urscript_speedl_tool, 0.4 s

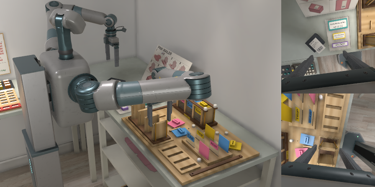R 86 903 1491, 0 100 0, -89 0 -46, 98. L -188 771 2009, 0 100 0, 46 0 -89, 128. Base. Camera 1040, -1 45 89, 100 1 0

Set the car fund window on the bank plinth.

speedl(in_tool([0.093, -0.074, -0.054, 0.01, 0.00, 0.00]), a=5) # right
rq_move(139) # right
speedl(in_tool([-0.001, -0.001, 0.000, 0.00, 0.00, 0.00]), a=5) # left
rq_move(0) # left
set_base([0.000, 0.000, 0.000])
